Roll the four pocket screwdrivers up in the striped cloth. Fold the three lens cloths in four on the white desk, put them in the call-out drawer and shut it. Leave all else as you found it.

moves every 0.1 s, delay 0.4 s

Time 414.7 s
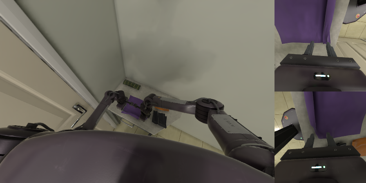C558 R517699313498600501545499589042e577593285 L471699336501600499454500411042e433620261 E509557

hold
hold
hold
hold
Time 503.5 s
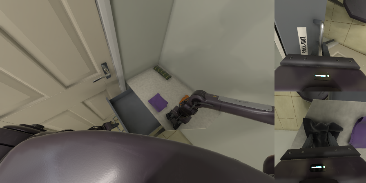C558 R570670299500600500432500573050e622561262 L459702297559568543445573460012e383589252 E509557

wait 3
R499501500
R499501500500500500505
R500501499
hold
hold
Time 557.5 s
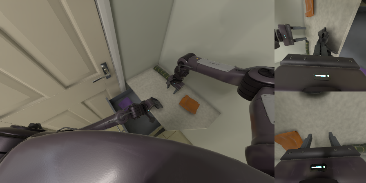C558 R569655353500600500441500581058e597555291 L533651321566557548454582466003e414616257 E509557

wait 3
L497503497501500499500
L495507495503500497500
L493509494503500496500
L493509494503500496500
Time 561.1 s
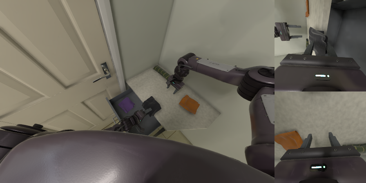C558 R569655353500600500441500581058e597555291 L525670316576534555472594480044e410614248 E509557

L498505498
L498504498
L498501498500500500494
L498498498
L498498498500500500481
L498498499
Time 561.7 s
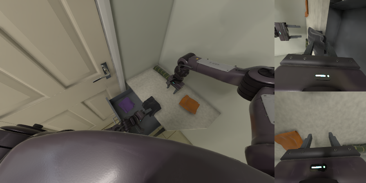C558 R569655353500600500441500581058e597555291 L525672315576534555472594480044e410614248 E509557

L498498499500500500473
L499498498
L499498498500500500490
L498498498500500500490
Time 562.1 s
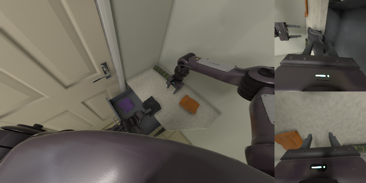C558 R569655353500600500441500581058e597555291 L524672315576534555472594480050e409614248 E509557

L498498499501500500496
L499498499
L499498498500500500494
L498498498
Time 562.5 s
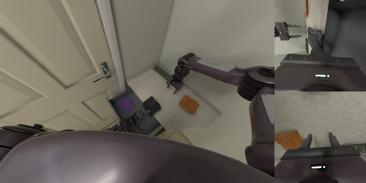C558 R569655353500600500441500581058e597555291 L523671314576535555472594480013e409614247 E509557

L498498498500500500495
hold
hold
hold
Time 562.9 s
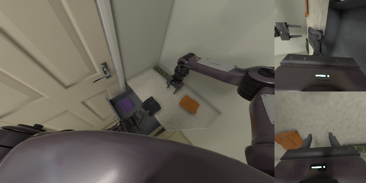C558 R569655353500600500441500581058e597555291 L523670314576534555472594480004e408613247 E509557

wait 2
L500496500
L501492500499500501500
L501491500
L501492500499500501500
L502491500
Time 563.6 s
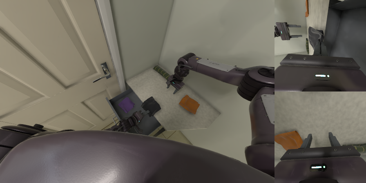C558 R569655353500600500441500581058e597555291 L522670314576534555472594480002e407613247 E509557

L502491501499500501500
L502491501499500502500
L502492501499500502500
L502492501499500502500
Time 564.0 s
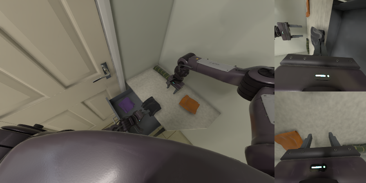C558 R569655353500600500441500581058e597555291 L523667314575536555471593479002e406612247 E509557

L502491501
L503491501499500501500
L503492501498500502500
hold
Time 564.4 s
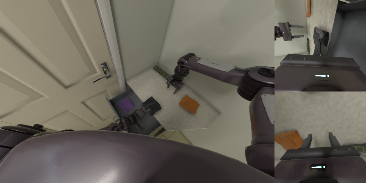C558 R569655353500600500441500581058e597555291 L524663315575539554468592477002e406612248 E509557

hold
hold
hold
hold
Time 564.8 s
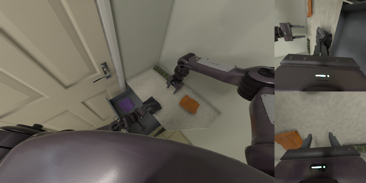C558 R569655353500600500441500581058e597555291 L525660316573542553466591475002e406612249 E509557

L502494501499500501500
L505488503498500503500
L507486505498500503500
L508486505498500503500
L507487504498500503500
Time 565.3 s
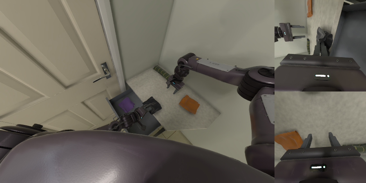C558 R569655353500600500441500581058e597555291 L525660316573543553465590475002e406612250 E509557

L506486504498500503500
L506487503498500503500
L507487504498500503500
L508489505497500504500
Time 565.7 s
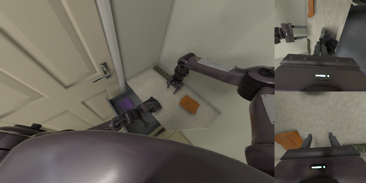C558 R569655353500600500441500581058e597555291 L528654318571548552461588472002e408613252 E509557

L508490505497500504500
L509491506498500504500
L509491506498500504500
L509491505497500503500
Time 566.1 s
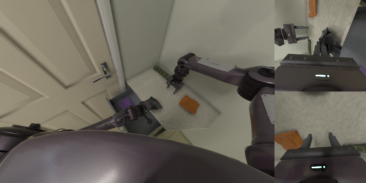C558 R569655353500600500441500581058e597555291 L532648320569553550457585469002e411614255 E509557

L508491505497500503500
L508492506497500504500
L509492506497500504500
L509493506498500503500
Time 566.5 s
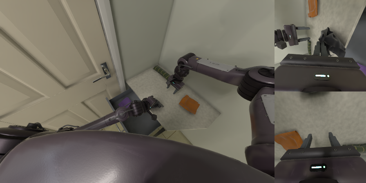C558 R569655353500600500441500581058e597555291 L536644323565559548452581466002e416616260 E509557

L510493506498500503500
L510494506498500503500
L510494507498500503500
L510495506497500503500
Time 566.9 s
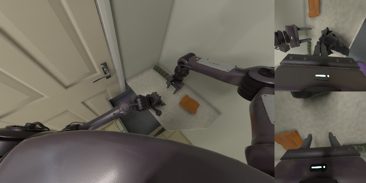C558 R569655353500600500441500581058e597555291 L540641326562564545448576462002e423618264 E509557

L509495506498500503500
L505497503
hold
hold
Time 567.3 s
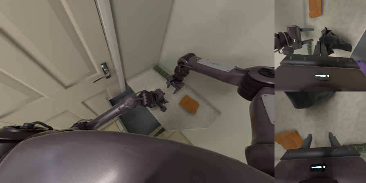C558 R569655353500600500441500581058e597555291 L544639329559569543444573460002e432619267 E509557

hold
hold
hold
hold
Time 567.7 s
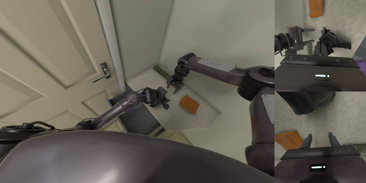C558 R569655353499600500441500581058e596555291 L546638331557571542443571459002e437619268 E509557

hold
L498499499
L494501497501500499500
L489504495501500497500
L486505495502500497500
L485505494503500497500
L486505494502500497500e481498491
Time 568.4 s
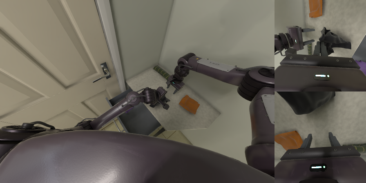C558 R569655353499600500441500581058e597555291 L546638331557570542443571459002e437619268 E509557

L487506495502500497500e483498490
L489506495503500497500
L490507494503500496500
L490507494503500496500
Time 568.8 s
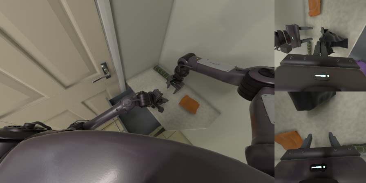C558 R569655353500600500441500581058e597555291 L540640329560566544446575461002e428618266 E509557

L489507494503500496500
L490507494503500496500
L490507494503500496500
L490507495503500497500
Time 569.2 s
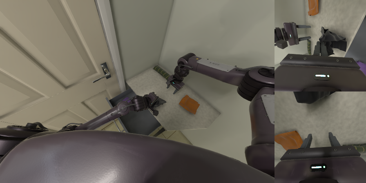C558 R569655353500600500441500581058e597555291 L536644327564561547450579464002e420617262 E509557

L490508494502500497500
L492508494502500497500
L494509493502500497500
L494509493502500497500
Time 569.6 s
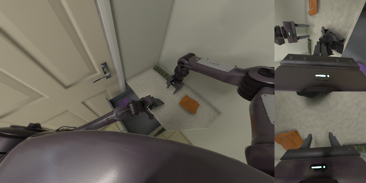C558 R569655353500600500441500581058e597555291 L531647325567555549455583468002e414615258 E509557

L494509492502500497500
L494508493502500497500
L494508493502500497500
L494509493503500497500
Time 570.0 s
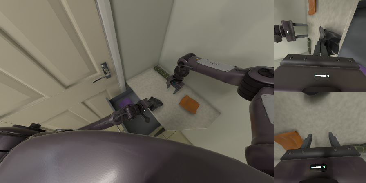C558 R569655353500600500441500581058e597555291 L528651322570551551459586470002e409613255 E509557

L494508493503500497500
L496504495
hold
L500500499
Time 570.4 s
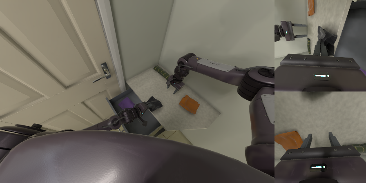C558 R569655353500600500441500581058e597555291 L526655320572546552463589473002e407612251 E509557

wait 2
L499504497501500499500
L497509495502500498500
L497511494502500497500
L497511495
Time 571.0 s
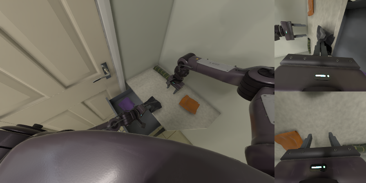C558 R569655353500600500441500581058e597555291 L524657318573544553464590475002e405612250 E509557

L497510495502500498500
L497510495502500497500
L498509495
L499509496501500499500
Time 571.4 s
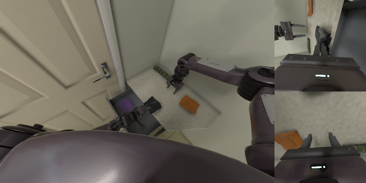C558 R569655353500600500441500581058e597555291 L524660317574541554467591476002e405612248 E509557

L500508497501500499500
L500508497501500498500
L499507497
L499507497501500499540
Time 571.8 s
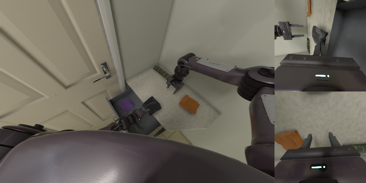C558 R569655353500600500441500581058e597555291 L523665315575537554470593478002e406612247 E509557

L499504498501500499540
L499501499500500500540
L500499499500500500540
L500499499500500500540
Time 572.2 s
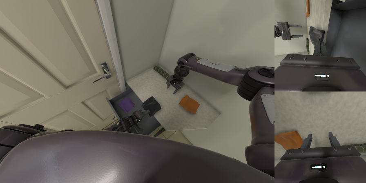C558 R569655353500600500441500581058e597555291 L522668314576535555472594479002e407613246 E509557

hold
hold
hold
L500500500
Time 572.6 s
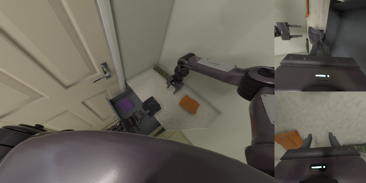C558 R569655353500600500441500581058e597555291 L522670314576534555472594480025e408613246 E509557

L501502501
L502504501
L502506501
L501506500500500500504
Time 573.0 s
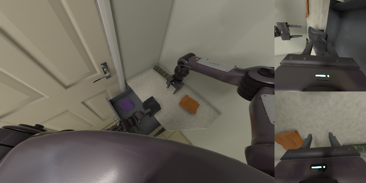C558 R569655353500600500441500581058e597555291 L522670314576535555472594480050e407613246 E509557

L495504496
L489502492500500500510
L486501491
L486501493501500500504
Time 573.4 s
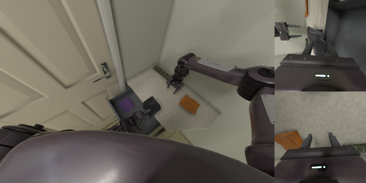C558 R569655353500600500441500581058e597555291 L523672314576535555472594480050e409614246 E509557

L485501503
L485500514
L485500519
L485500519500500500503
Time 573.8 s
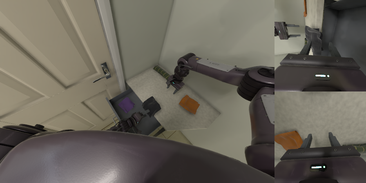C558 R569655353500600500441500581058e597555291 L520673312576535555472594480060e406612245 E509557

L484499519
L485500517
L491500510
hold
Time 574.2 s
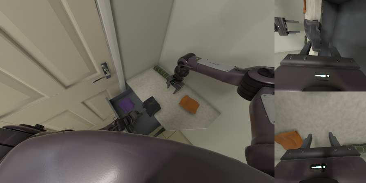C558 R569655353500600500441500581058e597555291 L513674317576534555472594480061e403610247 E509557

hold
hold
hold
hold
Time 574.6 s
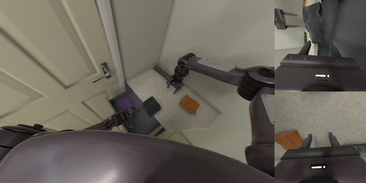C558 R569655353500600500441500581058e597555291 L507674324576534555472594480064e401609250 E509557

hold
L501499499
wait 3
L506500503
L513501508500500500503
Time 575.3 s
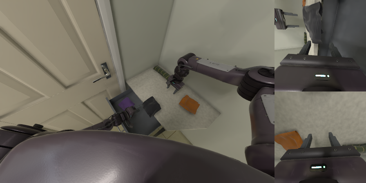C558 R569655353500600500441500581058e597555291 L508674324576534555472594480064e401609250 E509557

L516501511
L515501510
L510500506
L506499504500500500503
L505499503
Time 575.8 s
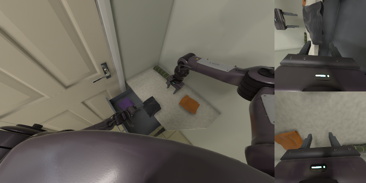C558 R569655353500600500441500581058e597555291 L511674326576534555472594480064e404610251 E509557

L504499502500500500487
L501498501
L499498499500500500480
L498497498
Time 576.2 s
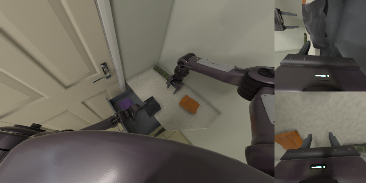C558 R569655353500600500441500581058e597555291 L515674329576534555472594480067e408613253 E509557

L497497498500500500487
L497497498
L498498498500500500493
L498498498
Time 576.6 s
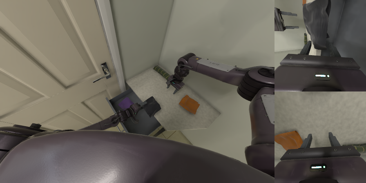C558 R569655353500600500441500581058e597555291 L516674330576534555472594480053e408613254 E509557

L498497498500500500492
L498497497
L498498497500500500493
L498498498
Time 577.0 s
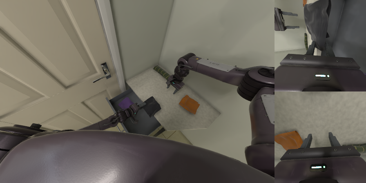C558 R569655353500600500441500581058e597555291 L515673329576535555472594480033e407612253 E509557

L498497498501500500493
L498497498
L498498498500500500496
L498498498
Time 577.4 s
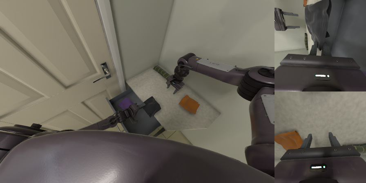C558 R569655353500600500441500581058e597555291 L515672329576535555472594480018e406612253 E509557

L498497498500500500495
L498497498500500499495
L499497498
hold
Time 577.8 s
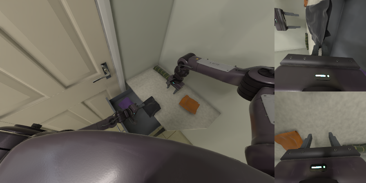C558 R569655353500600500441500581058e597555291 L514671328576534555472594480010e405611253 E509557

hold
hold
hold
hold
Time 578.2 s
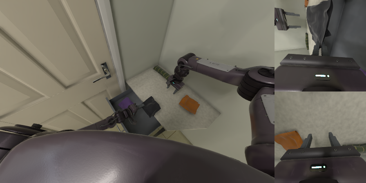C558 R569655353500600500441500581058e597555291 L513670328576534555473594480007e404610252 E509557

L500496499500500501500
L501493500
L501491500499500501500
L502491500499500501500
L502491501499500502500
L502491501
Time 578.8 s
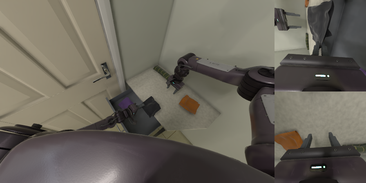C558 R569655353500600500441500581058e597555291 L513669328576535555472594480007e404610252 E509557

L502490501499500501500
L503490501499500502500
L503490502499500502500
L503489502499500501500
